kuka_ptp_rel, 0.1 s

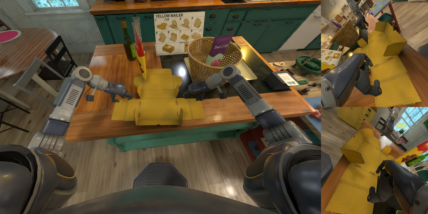R joints 53 60 -76 77 94 -76 -66, 503 -184 84, 2 7 -100, 14 99 7, 29, tips 16 16 107, 16 78 108, 7 43 74, -10 40 66, -21 39 59. L joints 54 52 -64 78 85 -86 -67, 494 211 84, 2 -7 -100, -16 98 -7, 30, tips 16 -16 107, 16 -78 108, 6 -43 74, -10 -40 66, -21 -39 60. Torso joints 639. Base. Head 0 57. Camera 103 0 627, 54 0 -84, 0 -100 0

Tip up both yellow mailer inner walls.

R: PTP_REL {A1 1.34, A2 -0.94, A3 -0.26, A4 -2.59, A5 0.11, A6 -0.39, A7 -3.88}
R: GRIP(29.6)
L: PTP_REL {A1 1.39, A2 -0.60, A3 -0.26, A4 -2.76, A5 0.03, A6 -0.08, A7 -3.96}
